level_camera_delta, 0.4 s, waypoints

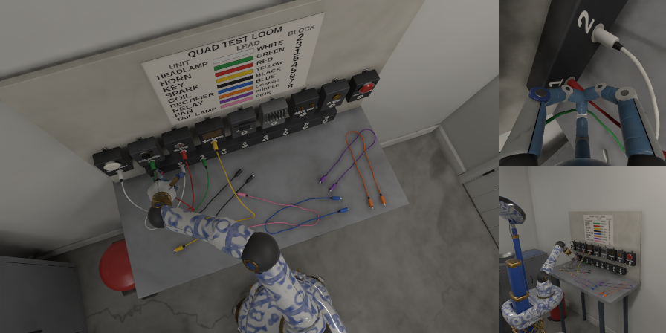R -312 1162 338, -21 74 63, 25 67 -70, 0, tips 0 -5 131, 8 4 135, -9 3 135. Base. Camera 1225, 0 95 32, 100 0 0

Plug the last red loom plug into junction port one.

R502497494500500500529t500483502i511506498m489508498 B500500500
